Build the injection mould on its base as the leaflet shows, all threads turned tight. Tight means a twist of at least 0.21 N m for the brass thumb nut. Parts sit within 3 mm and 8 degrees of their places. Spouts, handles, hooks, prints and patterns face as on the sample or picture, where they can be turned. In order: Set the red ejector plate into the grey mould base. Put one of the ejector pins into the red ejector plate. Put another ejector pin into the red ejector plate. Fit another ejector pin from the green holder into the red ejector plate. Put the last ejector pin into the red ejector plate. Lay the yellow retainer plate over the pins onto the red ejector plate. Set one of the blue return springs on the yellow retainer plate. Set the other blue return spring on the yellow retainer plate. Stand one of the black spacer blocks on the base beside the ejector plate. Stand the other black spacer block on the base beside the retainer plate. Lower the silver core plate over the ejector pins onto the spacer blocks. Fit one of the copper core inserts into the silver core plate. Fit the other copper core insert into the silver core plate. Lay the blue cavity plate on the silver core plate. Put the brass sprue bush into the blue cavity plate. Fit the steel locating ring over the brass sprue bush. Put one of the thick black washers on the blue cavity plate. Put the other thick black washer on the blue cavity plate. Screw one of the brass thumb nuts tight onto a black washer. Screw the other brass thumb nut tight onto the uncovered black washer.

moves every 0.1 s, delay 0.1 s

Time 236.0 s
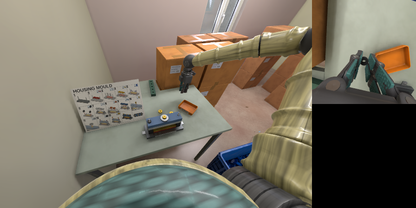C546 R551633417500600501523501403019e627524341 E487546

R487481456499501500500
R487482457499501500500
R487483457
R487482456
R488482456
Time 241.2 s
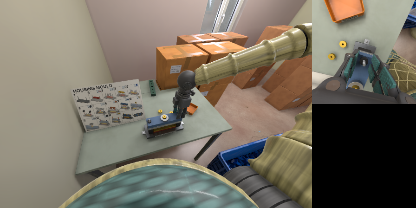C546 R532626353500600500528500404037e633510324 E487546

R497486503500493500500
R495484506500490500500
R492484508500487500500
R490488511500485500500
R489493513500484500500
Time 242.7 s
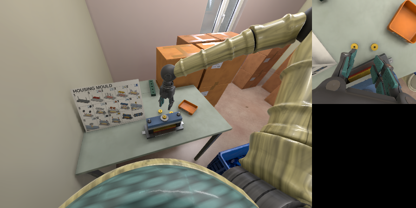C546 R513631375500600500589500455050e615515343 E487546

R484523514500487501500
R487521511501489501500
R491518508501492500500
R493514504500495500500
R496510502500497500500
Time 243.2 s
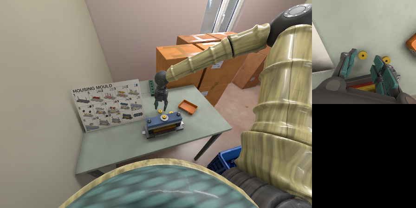C546 R506642381500600499597499474050e605521354 E487546

R499507500
R500503500
hold
hold
R500502499
R500506499
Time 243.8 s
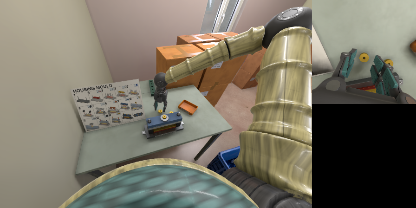C546 R505645382500600499597500476050e603523356 E487546

R500510499
R500513499
R500514499
R500513499
R500509500
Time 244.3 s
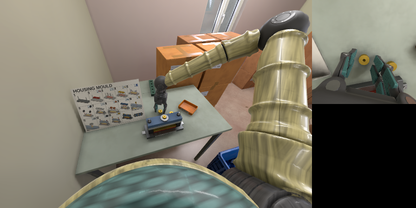C546 R505652381500600499597499476050e601526358 E487546

R500504500501500501500
R500501500
R500500499500500500500
hold
R499500500
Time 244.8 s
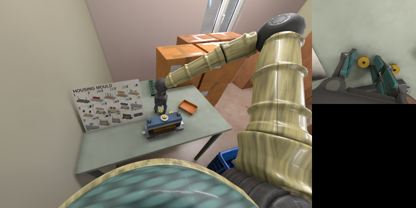C546 R506653381500600500597500476050e601527358 E487546

R500500500500500500469
hold
hold
hold
hold
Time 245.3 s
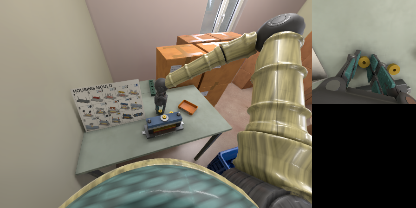C546 R506654381500600500597500476028e602527358 E487546

hold
R499495499
R498489497500499500500
R496479494500496500500
R494469490500493500500
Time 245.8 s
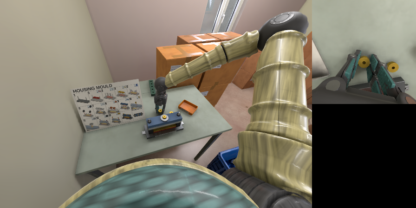C546 R505650380500600500597500477028e602526357 E487546

R492461485500491500500
R490457481500489500500
R488457478500488499500
R486458476499488500500
R484462473499488500500
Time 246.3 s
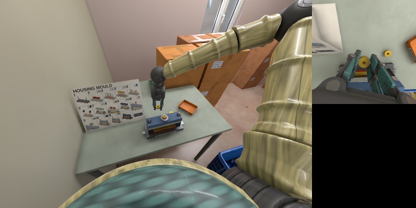C546 R500628370500600501600500497028e605516351 E487546

R483466469499488500500
R481474466500489500500
R481481464500490500500
R483491466499491500500
R486499471499493500500e484491502
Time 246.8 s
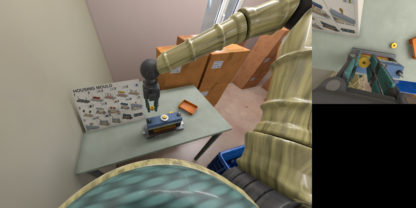C546 R490613351500600500598500519028e599506347 E487546

R490505480499496500500e486494503
R494507488499498500500
R497507494
R499505499
hold
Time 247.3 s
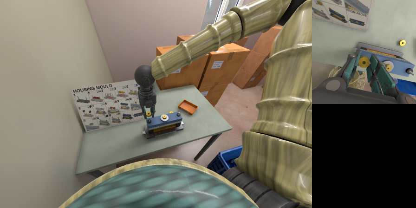C546 R487616344500600499597500523028e594504348 E487546

hold
R500500499
hold
hold
R500500497
R501500494
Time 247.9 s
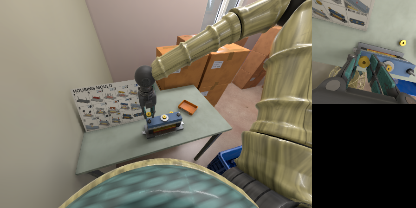C546 R487617344500600499597500523028e594504348 E487546

R501502491501500500500
R501503490
R501505492
R501506494
R501506497
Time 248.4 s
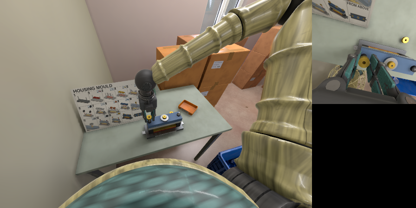C546 R488619340500600500597500523028e593504348 E487546

R500505499
R500504499
R500503500
hold
hold
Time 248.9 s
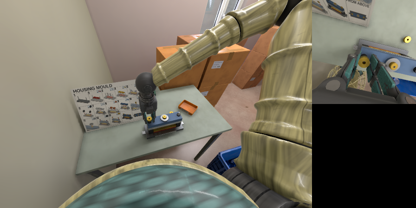C546 R488621340500600500597500523028e592504349 E487546

hold
R500500499
R500501499
R500503499
R500504499
R500503499
R500502499
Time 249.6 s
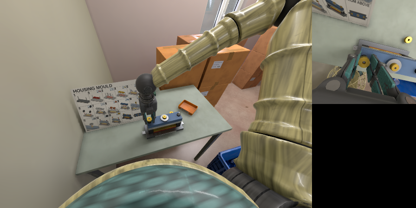C546 R488622340500600500597500523028e592505349 E487546

hold
hold
R500501499500511500500
R500501499500524500500
R500500499500537500500
